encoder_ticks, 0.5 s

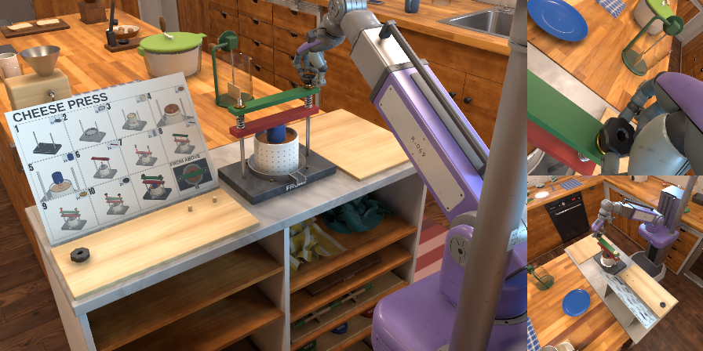R joints 4 120 88 4 -85 -6, 647 -7 233, -1 1 -100, 100 6 -1, 14, tips 16 24 104, 17 73 105, 7 33 81, -8 30 74, -16 31 65. Torso joints 562. Camera -383 698 698, 76 -42 -50, -50 -87 -3
2088,3419,88,2098,1086,1984,14,16,24,104,17,73,105,7,33,81,-8,30,74,-16,31,65,562

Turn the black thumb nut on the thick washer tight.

1938,3386,140,1621,849,2782,0,17,26,104,17,71,105,7,32,79,-8,29,72,-16,30,62,562
